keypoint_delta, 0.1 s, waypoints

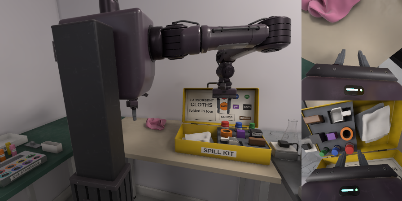R 372 263 822, 0 100 0, -92 0 40, 36. L -125 335 1007, 0 100 -1, 20 -1 -98, 40. Base. Camera 450, -1 22 98, 100 5 0

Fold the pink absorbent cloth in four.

R500500499500500503500500503 L518502503507500504497499501 B500501500
